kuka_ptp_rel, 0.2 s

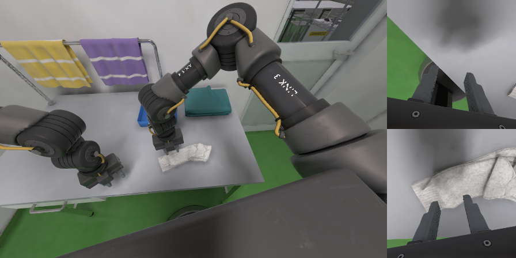R joints 107 -6 -118 107 -59 8 19, 417 1 884, 1 -3 -100, 3 -100 3, 37. L joints 109 30 -126 141 -61 -9 39, 350 233 885, 0 1 -100, 43 -90 -1, 42. Torso joints 710. Base. Head -15 52. Camera 123 -19 1399, 59 -16 -79, -26 -97 0

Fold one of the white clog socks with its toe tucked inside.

R: PTP_REL {A1 -1.15, A2 -1.02, A3 0.78, A4 -0.44, A5 1.83, A6 -2.79, A7 -2.69}
R: GRIP(39.7)
L: PTP_REL {A1 -0.02, A2 0.08, A3 -0.02, A4 -0.02, A5 0.01, A6 -0.02, A7 -0.10}
